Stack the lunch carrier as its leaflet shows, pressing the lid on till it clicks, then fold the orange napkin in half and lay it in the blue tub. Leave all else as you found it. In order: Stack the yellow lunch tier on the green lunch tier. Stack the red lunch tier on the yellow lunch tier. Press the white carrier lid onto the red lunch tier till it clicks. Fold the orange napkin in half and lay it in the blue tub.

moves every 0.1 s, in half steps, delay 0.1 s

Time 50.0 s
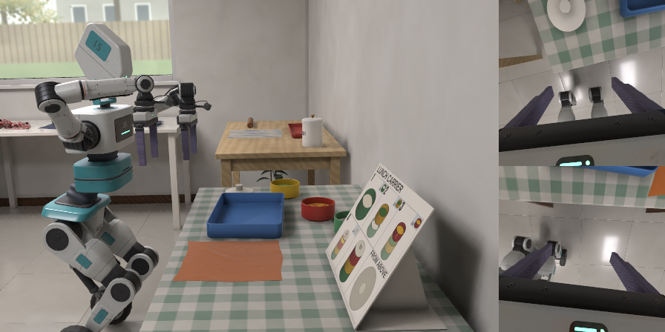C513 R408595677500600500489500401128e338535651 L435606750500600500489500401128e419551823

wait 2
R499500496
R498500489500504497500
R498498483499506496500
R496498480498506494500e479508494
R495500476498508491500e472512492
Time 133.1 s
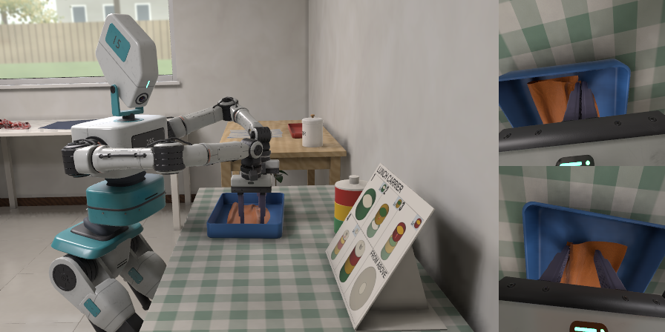C513 R497645639500600506400499507054e441574586 L506645694498599490600501494002e476560767

R499494498501500520490
R501496502502500514489
R501498502500500506478
R504500499
R509502498500500500489
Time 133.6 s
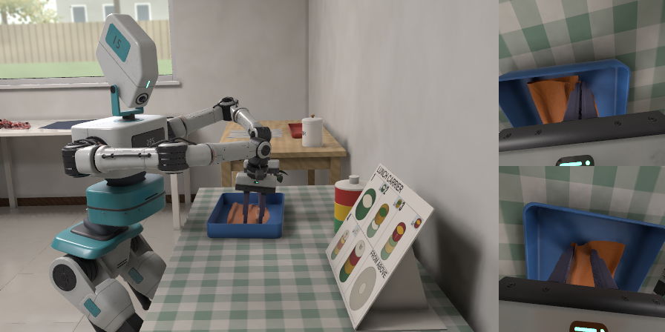C513 R497645639490599506401489507032e443574592 L506645694498599490600501494002e476560767

R510502499
R511502501500500500490
R513502499500498500490
R511502498500500500494
R514502498499500498494
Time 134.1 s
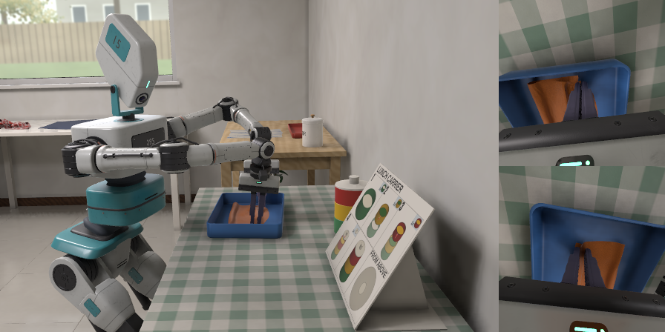C513 R500645639489599506401489506003e444575595 L506645694498599490600501494002e476560767

R517502498
R511502498500500500500
hold
hold
hold
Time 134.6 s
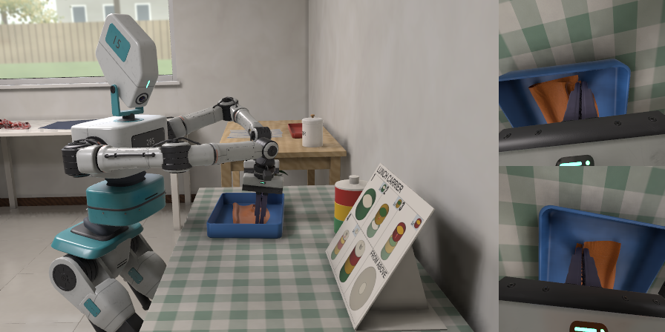C513 R503645639490599506401489506003e445575597 L506645694498599490600501494002e476560767

hold
R500490500502500496500 L498494501
R496476501503500492500 L496480501499502498500
R486462502504500489500 L487460501
R479452503505502490500 L477450501
R476450503503502492500 L476448503
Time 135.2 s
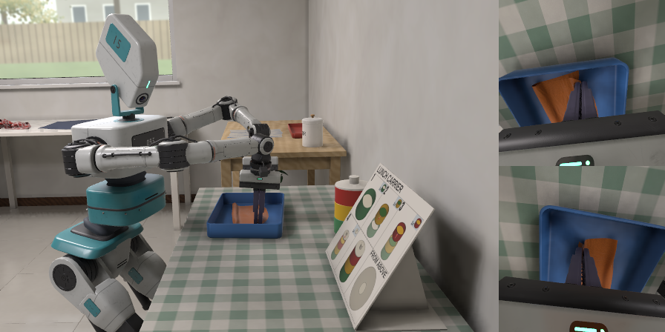C513 R501639639496600508400496506003e442571588 L504639694499599489600500493002e474559769

R476452503499500493500 L476452503
R479462503499500496500 L479462503
R484474500 L486474502
R493488501 L493488501
L497496500
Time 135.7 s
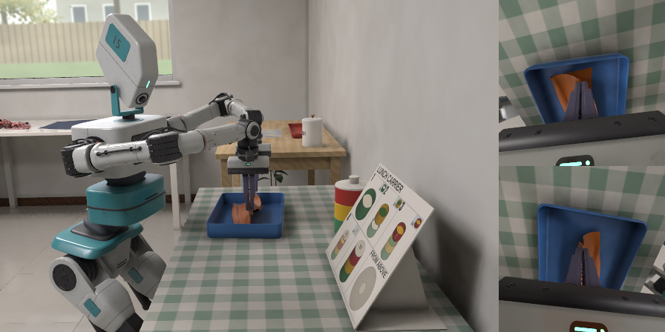C513 R495629639501600508400500507003e439566584 L499629695499599489600500493002e471556772

hold
hold
R509510498 L508510501
R520522499 L517518498
R531540496498500501500 L524530497e509502489
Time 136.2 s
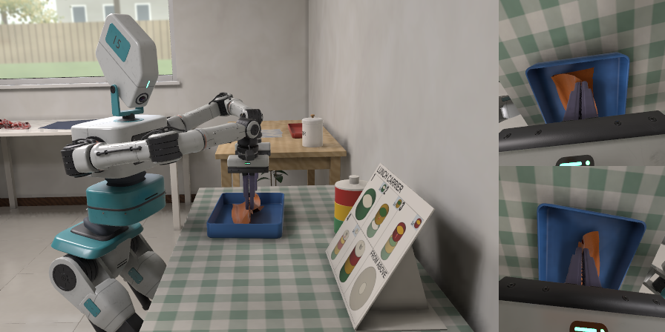C513 R497630639501600509400500507003e440567585 L500630695499599489600500493002e472557771

R536554495497500500500 L529538496
R531556496494500500500 L526540496
R520550499 L520534499
R510534499 L510522499
R504520499499500498500 L503512500
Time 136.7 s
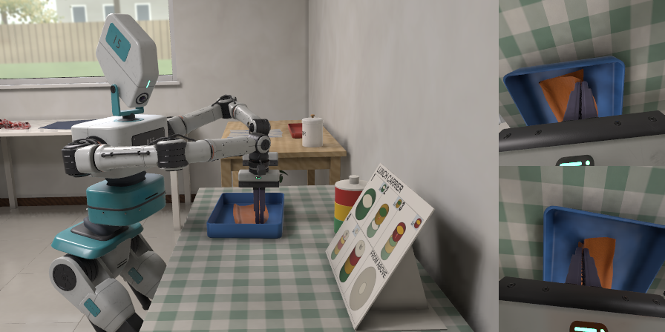C513 R504643638500600506400499507003e443574591 L506639694499599489600501493002e475559768

L500506500
R500504500500500500509
R500500500
hold
hold
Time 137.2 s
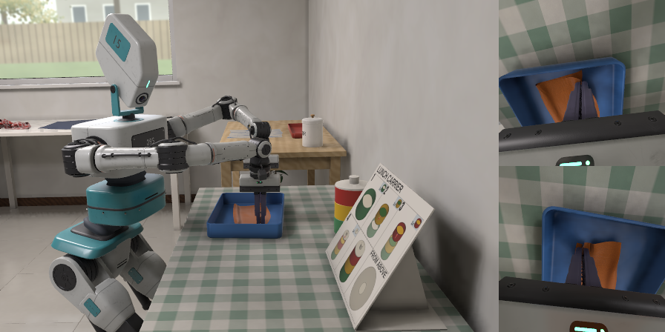C513 R504645638500600505400500507003e443574592 L506641694499599489600500493002e475559768

hold
hold
R499498498
R499494487
R499488477
R498488473
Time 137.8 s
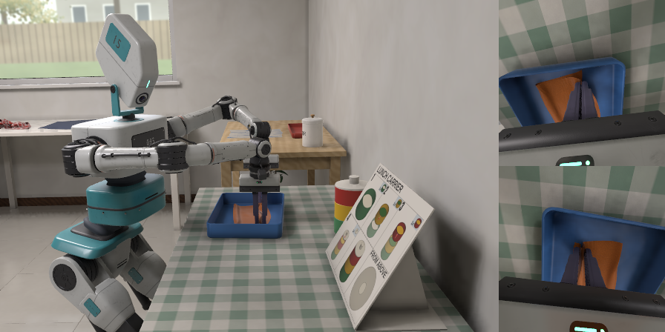C513 R504644637500600505400500507012e442574590 L506640694499599489600500493002e475559768

R499490474
R500494484
hold
hold
hold
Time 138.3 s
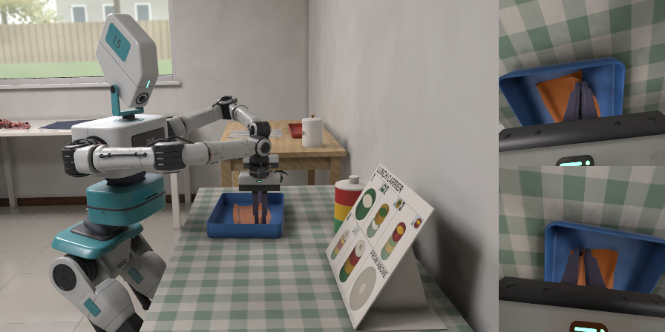C513 R504642632500600505400500507012e441573587 L506640694499599489600500493002e475559768

R500502503
R501502504499500498494
R501502504500500500494
R500500503500500500494
hold
hold
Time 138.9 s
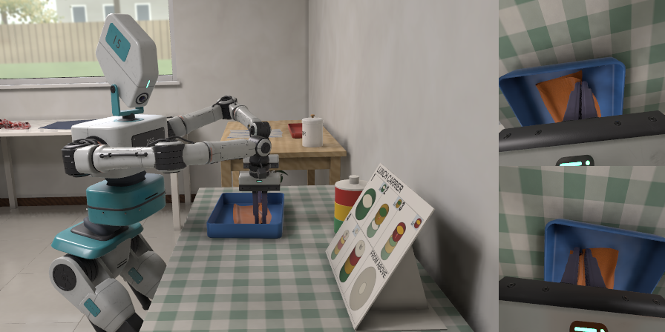C513 R504643633500600505400500507003e442573588 L506640694499599489600500493002e475559768

R502500499500500500495
hold
hold
hold
hold
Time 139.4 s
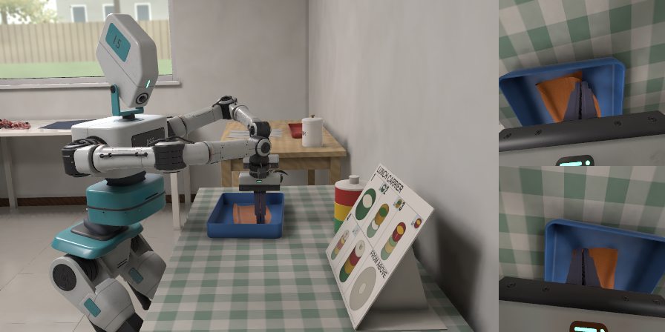C513 R504643633500600505400500507002e442573588 L506640694499599489600500493002e475559768

hold
R491488502 L493486501
R481472503 L483470502
R470454502503500500500 L469454504
R460444503 L460448506
R457442503503500500500 L459446504
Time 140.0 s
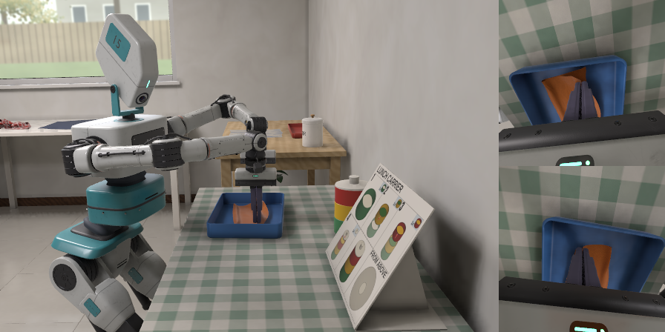C513 R500637634501600506400500507002e440570584 L503634694499599489600500493002e473558770

R461450504 L463450503e482478513
R473466502 L473466502
R484478503 L484480503
R493490501 L493492501
hold
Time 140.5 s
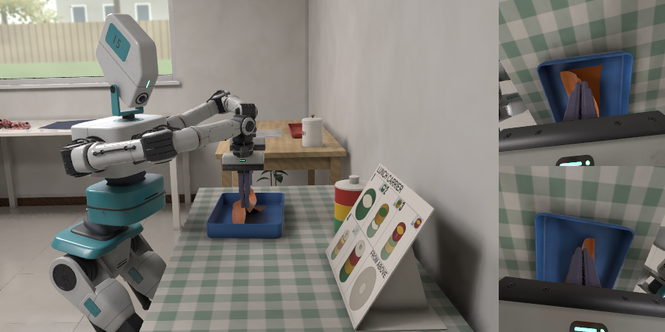C513 R492625634501600507400500507002e436564579 L494623695499599489600500493002e469554773

hold
hold
hold
hold
L502502499
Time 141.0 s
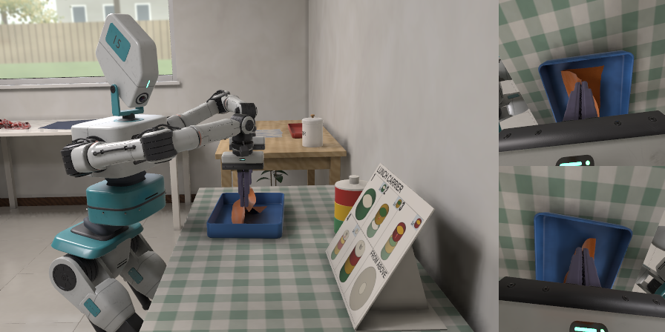C513 R491625634501600507400500507002e436564579 L494623695499599489600500493002e469554773

L509514492499500498500
R498500501503500500500 L520530483497500500500
R503502503506500500500 L529548472496500501500
R508504503506500500500 L532560467494500500500
R510508502 L528566471
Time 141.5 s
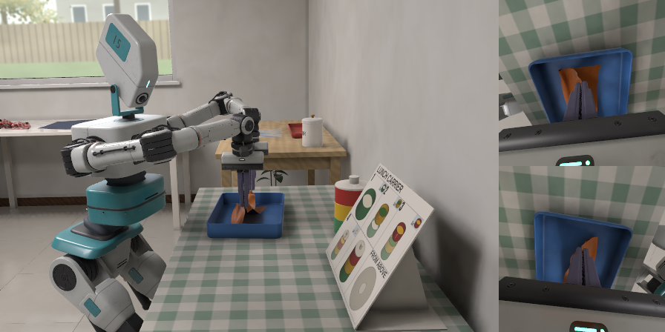C513 R492625635501600509400500507002e436564578 L498629692498599488600501493002e472555770

R508508503 L520562477
R508506501 L514548485
R506502500 L506536492e508506491
L503522497
R500498497 L502510499
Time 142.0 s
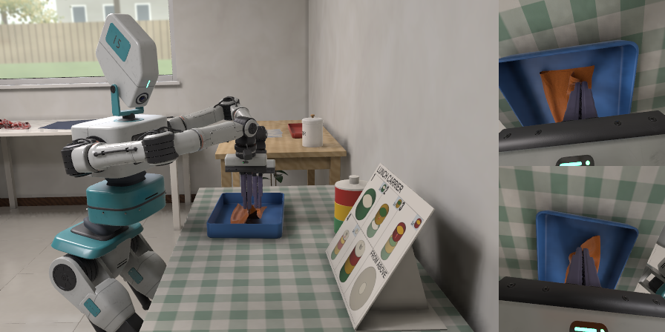C513 R494627635500599510400500507002e437565579 L503645686499599486600500493002e478560764

R499494490 L500506500
R499490480
R499486477
R497486479
R499488480
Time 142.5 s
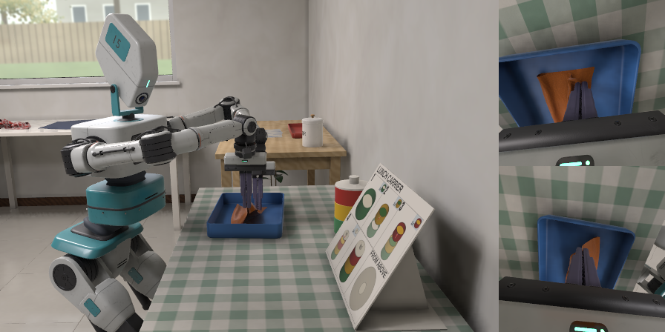C513 R493624631500599510400500507002e435564576 L503645686499599486600500493002e478560764

R500490484
R499494490
R500498494
hold
hold
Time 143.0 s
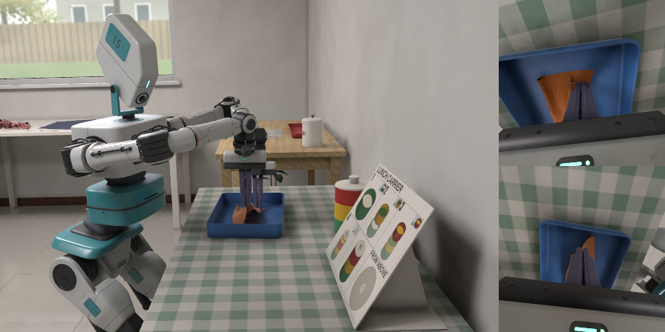C513 R493623629501599511400500507002e434564575 L503645686499599485600500493002e478560764

hold
R501508507 L500506506
R503516519 L499506511
R504520526 L500506521503500500500
R502522530 L502506530506500500500
R504522529499500498500 L503506534506500500500
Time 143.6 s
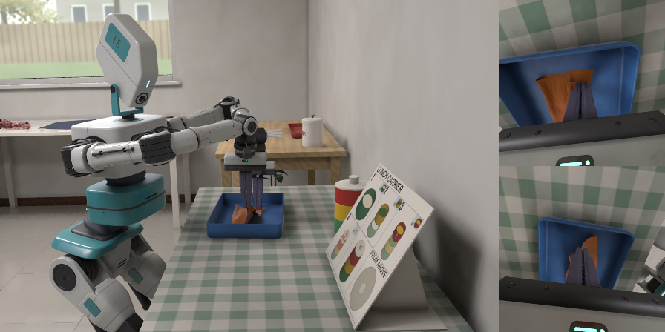C513 R493625632500599510400500507002e436565578 L503645687499599486600500493002e477560765

R502520527497500500500 L503506534506500500500
R502516517 L501504526
R501510507 L498498515
R499506498 L492478509
R495500497 L483454504
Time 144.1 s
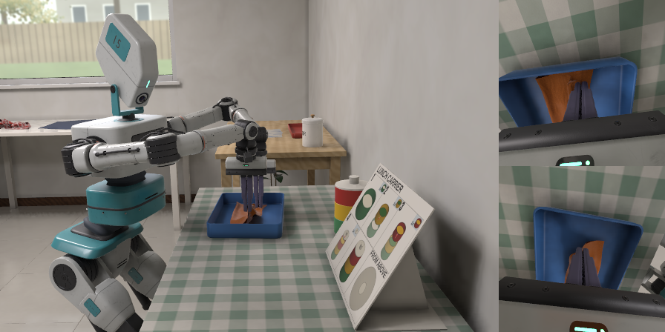C513 R494630638500600509400500507002e438567581 L503645694499599489600500493002e474560769

R490496495 L469434501
R486492496 L459422501e479468513
R486490499 L449420502
R486488502 L442424500
R487490506 L443436502
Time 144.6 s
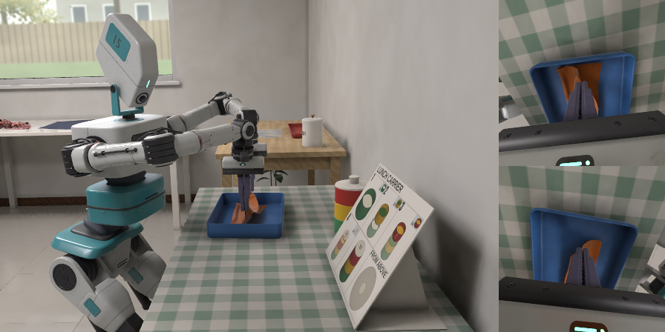C513 R491628637501600509400500507002e437566579 L493625695500599489600499493002e468554774

R488492508 L447450504
R492496507 L463468503
L480482501
L490494501
hold
